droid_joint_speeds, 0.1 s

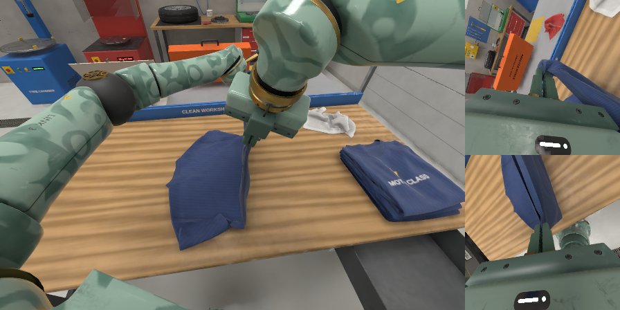R joints 117 10 -90 106 -112 90 71, 393 71 1202, 27 24 -93, 4 -97 -24, 3. L joints 92 22 -90 59 -156 52 -20, 781 183 1161, 89 1 -46, -42 -40 -82, 4. Torso joints 397. Base. Head 17 46. Camera 124 24 1436, 67 21 -72, 30 -96 0

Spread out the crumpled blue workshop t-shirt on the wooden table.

[0.10, -0.01, 0.03, 0.02, 0.05, 0.04, 0.03, 1.00, 0.06, 0.09, 0.04, 0.19, -0.09, 0.12, 0.02, 0.98, -0.099, 0.000, 0.000, 0.00, 0.00, 0.00]
